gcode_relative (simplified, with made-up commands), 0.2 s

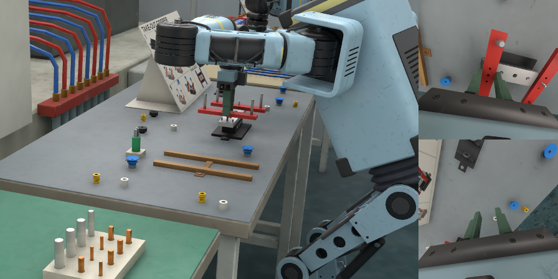R 452 -207 135, 0 1 -100, -54 -84 0, 31. L 337 169 85, -1 0 -100, 27 -96 0, 28. Base. Camera -472 1680 581, 47 -82 -32, -86 -51 6

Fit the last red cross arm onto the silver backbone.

T1 G91 G1 X16.6 Y-10.0 Z-11.0 A0.4 B0.9 C-5.0 S31.5
T2 G91 G1 X0.1 Y0.1 Z-10.7 A0.0 B0.0 C0.0 S15.8
